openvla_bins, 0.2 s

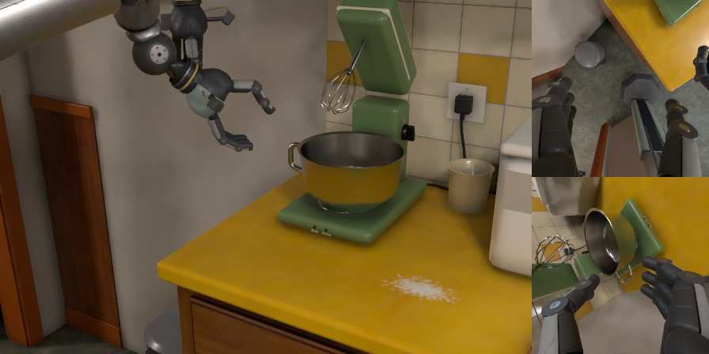R -21 -101 1276, 74 50 45, -60 79 12, 60, tips 0 -39 145, 23 38 146, 0 39 146, -23 38 146. L -155 -209 1398, 2 93 38, 20 37 -91, 126, tips 0 76 145, 23 -74 147, 0 -74 147, -23 -74 147. Camera 618, -3 -93 -38

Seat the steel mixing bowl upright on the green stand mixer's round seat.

127 127 128 128 128 128 122 128 128 128 128 128 128 128 128 128 128 128 128 128 128 128 128 128 128 255 128 128 128 128 128 128 128 128 128 128 128 128
